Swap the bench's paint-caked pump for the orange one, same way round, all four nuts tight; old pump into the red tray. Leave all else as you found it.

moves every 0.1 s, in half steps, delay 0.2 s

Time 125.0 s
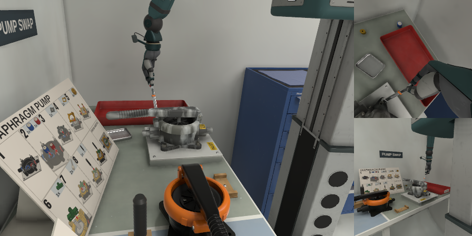C523 R481569506517580443476560577000t516544622i517552624m506546563e523435492

R582498473498572498500
R532500483500528500500
hold
R498502502498498498500
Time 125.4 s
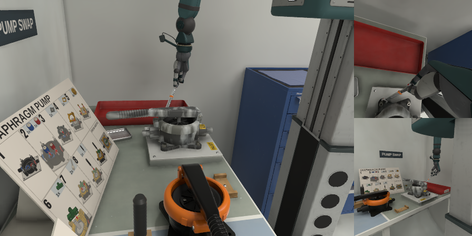C523 R502569504476580445531560573000t516544622i517552624m506546563e529425497

R498500502
Rt502525487
hold
hold
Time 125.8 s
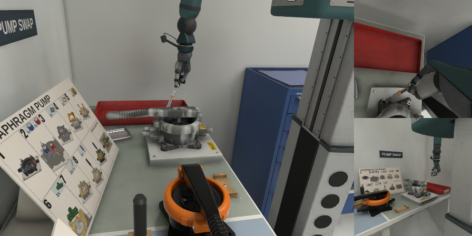C523 R504570504474580446535560572000t516544622i517552624m506546563e529425497

R506506484506500510500
R511510468512500518500
R511516466510500516500
R494516482504492506500
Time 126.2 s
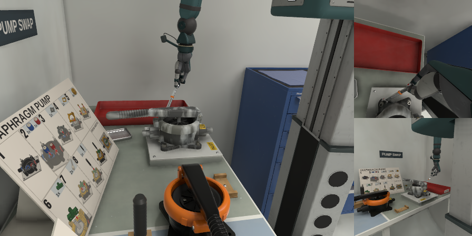C523 R504570503472580447534560573000t516544622i517552624m506546563e529425496

R454508509504452498500
R414498524506408494500
R392494518508384492500
R384496498508378492500
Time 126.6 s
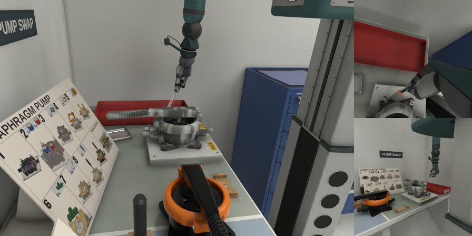C523 R504573499470581449526558577000t516544622i517552624m506546563e527427494

R380500478506378490500
R381506456502376488500
R387514434498378486500
R396518410496378484500
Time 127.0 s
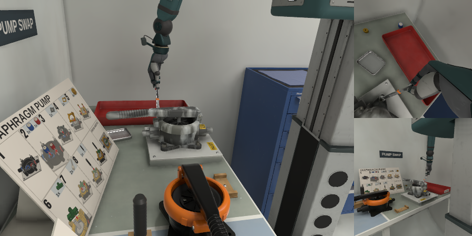C523 R480572501525583451455555571000t515544622i517552624m506546563e521435489

R420518389494378486500
R450518385494386488500
R479508426496430494500
R496500476498478498500
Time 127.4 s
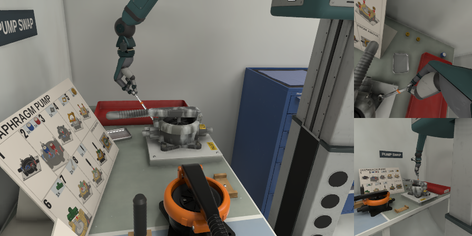C523 R460574486562578490423563512000t515544622i517552624m506546563e513454474

R494488502
R488478510500510502500
R495474546502548506500
R524476588504592510500
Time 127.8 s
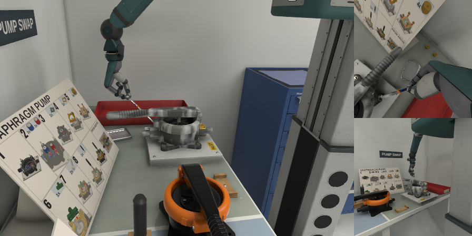C523 R457574477564576507425565488000t515544622i517552624m506546563e512460467

R552482613504616510500
R574492611502620504500
R590500596500620500500
R607500576500620500500
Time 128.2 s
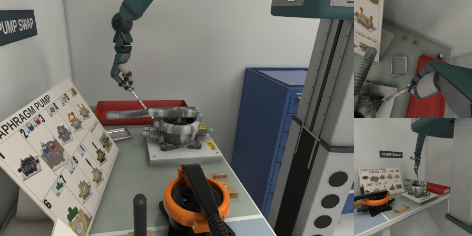C523 R459570488558579482424561524000t515544622i517552624m506546563e514449478

R625500554500620500500
R637498530500620500500
R642502502498620500500
R632502476498610500500
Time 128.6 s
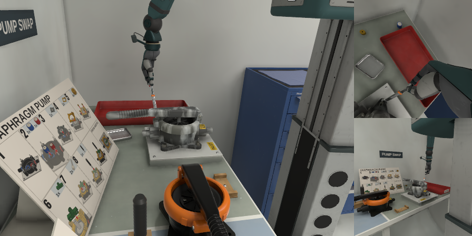C523 R480570506517580443476560577000t515544622i517552624m506546563e523435492

R584502475498572498500
R530500485498528498500
hold
R500502500
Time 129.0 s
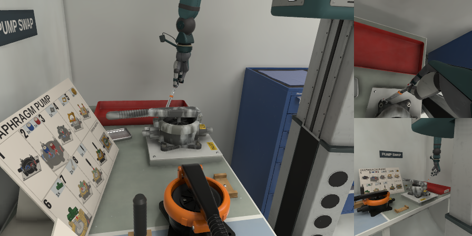C523 R503570504474580446533560573000t515544622i517552624m506546563e529425497

R502500498500498500500t504525487
R512504480506502508500
R519512464510506516500
R515518464508506514500
